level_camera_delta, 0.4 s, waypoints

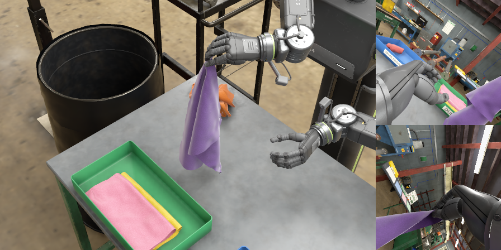R 43 694 862, -82 53 23, -57 -66 -50, 0, tips 11 34 105, 18 43 106, 3 40 106, -11 38 103, -23 40 92. L 213 924 800, -98 18 12, 12 0 99, 37, tips 13 -15 104, 17 -64 105, 3 -64 105, -11 -64 102, -23 -65 92. Base. Camera 1975, -1 72 69, 100 1 0

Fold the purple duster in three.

R499501501t503520492i499488495m501493496r500500500l500501500 L500500500500500500499t500500500i500500500m500500500r500500501l499500501
